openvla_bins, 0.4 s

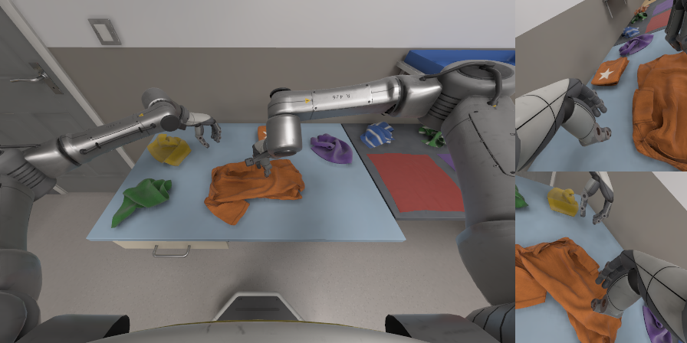R 21 -8 599, 8 66 75, -37 -68 64, 30, tips 15 28 134, 25 74 136, 6 74 135, -11 74 132. L -187 -122 702, 10 65 75, -68 59 -42, 30, tips 15 -27 134, 25 -73 135, 7 -74 136, -11 -74 132. Base. Head 0 48. Camera 1341, 0 -67 -75

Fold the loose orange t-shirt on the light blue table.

188 114 136 128 124 134 75 128 128 128 128 128 128 128 128 128 128 128 128 137 123 127 127 116 125 74 128 128 128 128 128 128 128 128 128 128 128 128 128 128 128 128 128
